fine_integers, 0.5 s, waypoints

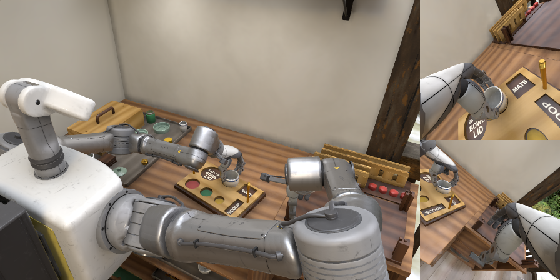R 447 -442 176, 0 0 -100, 100 9 0, 70, tips 12 8 134, 25 94 136, 6 94 135, -11 94 131. L 595 -171 66, 2 -1 -100, -95 31 -2, 52, tips 13 -15 134, 26 -83 135, 7 -84 135, -11 -47 60. Base. Camera -247 -572 866, 71 41 -57, 49 -87 -2
44652,-44245,17607,-21124,-23198,41,6969,1161,794,13388,2465,9413,13572,643,9354,13534,-1125,9421,13132,59469,-17066,6590,-18340,25386,-299,5241,1274,-1494,13398,2621,-8310,13512,700,-8401,13518,-1086,-4706,6016,0,0,0

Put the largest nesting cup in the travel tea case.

44669,-44254,17590,-21130,-23201,46,6985,1136,740,13380,2463,9409,13575,645,9337,13531,-1129,9444,13133,59332,-17183,6220,-18339,25384,-299,3778,1479,-3360,13169,2439,-7335,13347,734,-7606,13331,-1085,-4714,6018,-17,10,-1
